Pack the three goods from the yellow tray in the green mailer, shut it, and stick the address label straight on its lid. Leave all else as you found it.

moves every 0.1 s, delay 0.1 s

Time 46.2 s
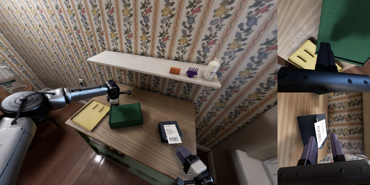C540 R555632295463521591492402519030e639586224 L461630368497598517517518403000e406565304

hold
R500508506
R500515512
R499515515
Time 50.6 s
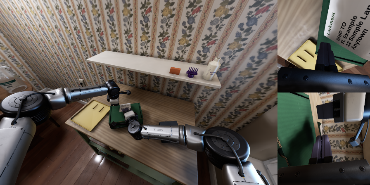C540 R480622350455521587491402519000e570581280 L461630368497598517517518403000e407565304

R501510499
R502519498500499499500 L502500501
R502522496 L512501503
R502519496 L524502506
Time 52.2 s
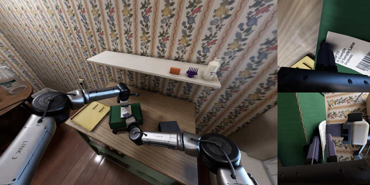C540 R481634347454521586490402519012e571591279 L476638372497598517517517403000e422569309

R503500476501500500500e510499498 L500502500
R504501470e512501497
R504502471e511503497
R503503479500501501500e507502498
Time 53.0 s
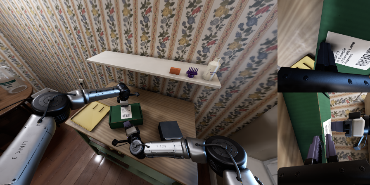C540 R482638334455520587491402518012e576594277 L476638372497598517517518403000e422569308

R499514505e495510499 L500502498
R499509506 L501502492
R499505507 L502503484
R499502505 L502503480
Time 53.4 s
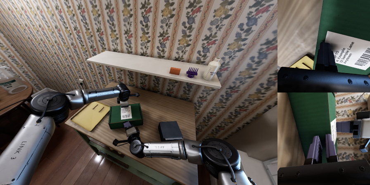C540 R482642336455520587491402518013e574597277 L476638369497598518517518403000e420569308

L503503478499500500500
R500501501 L503503479
L503503479
L504503478
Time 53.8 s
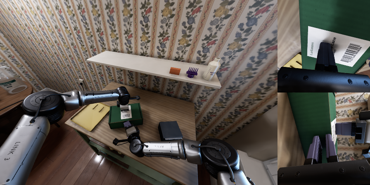C540 R482642337455520587491402518013e574597277 L478638361497598518517518403000e416567307

L504503479
L503503479e495494498
L503503479
L503503479
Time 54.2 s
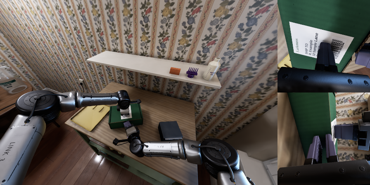C540 R482643337455520587491402518012e574598277 L479638353497598518517518403000e414565306

L503503481
L502503487
hold
hold
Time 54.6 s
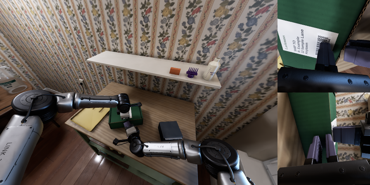C540 R482643337455520587491402518012e574598277 L480639348497598518517518403000e413565306

hold
R503499491 L500491498
R507497483500500500540 L497479497499500500540
R514492483500500500540 L489468495500500500540
R521486489500500500540 L478466491500500500540e475480488
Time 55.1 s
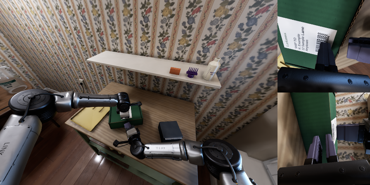C540 R485641332455520587491402518012e578597276 L478631347497599517517517403000e409561304

R530478493500499500540e531479494 L468470487500500500540
R536474495500500500540e535473492 L462475483500500500540
R540472496500500500540e538473488 L461478482500500500540
R540471496500500500536e538473485 L460478482500500500540
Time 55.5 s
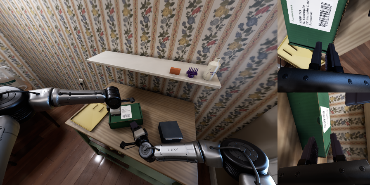C540 R498632330455520587491402518039e593586272 L465620341497598517517518403022e393555296

R540470497e538473482 L460478482500500500540
R540471497e535475480 L460478482499500500535
R539472496e535475478 L461478482
R537473496 L463480483
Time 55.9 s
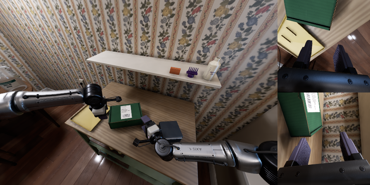C540 R517618328455520587491402518070e608575264 L446610332498599517517517403062e377554283

R530478497 L469484487
R522485498 L478489491500500501500
R511491500 L488493495
hold
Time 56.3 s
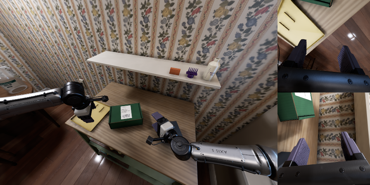C540 R527611327455520587491402518070e617570257 L436605327497598517517517403070e369556275

hold
R500501500
hold
hold
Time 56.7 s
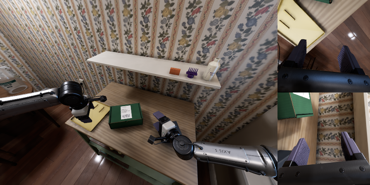C540 R527611327455520587491402518070e617570257 L436605327497598517517517403070e369556275

hold
hold
hold
hold
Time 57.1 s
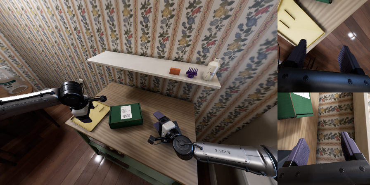C540 R527611327455520587491402518070e617570257 L436605327497598517517517403070e369556275

hold
hold
hold
hold
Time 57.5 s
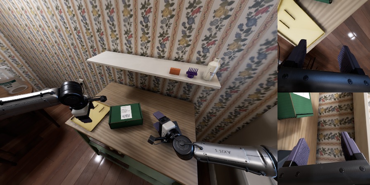C540 R527611327455520587491402518070e617570257 L436605327497598517517517403070e369556275

done
